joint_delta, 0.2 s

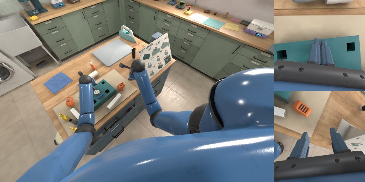R joints -5 16 115 0 -100 122, 589 -169 1106, 49 5 -87, 78 -46 42, 52. L joints -9 26 76 -10 -75 -159, 695 153 994, 49 9 -87, 19 -98 0, 5. Torso joints 798. Base. Camera 95 -25 1710, 49 -19 -85, -36 -93 0

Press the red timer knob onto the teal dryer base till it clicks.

R500500499500500500500 L500500484499513502502 B500500500
